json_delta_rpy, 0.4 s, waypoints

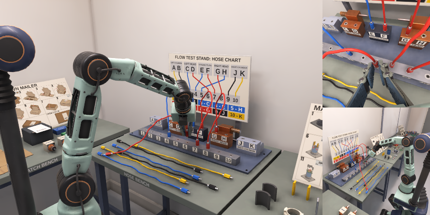R 581 -23 110, 51 30 -81, 51 -86 1, 14. Base. Camera -340 -709 572, 71 64 -29, 66 -75 -4

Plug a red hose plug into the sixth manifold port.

{"arm": {"position": {"x": 16.1, "y": 12.6, "z": -19.1}, "rotation": {"roll": 2.7, "pitch": -4.4, "yaw": -4.0}, "grip": 0.00}, "base": {"forward": 0.0, "left": -0.1, "turn_left": 0.0}}
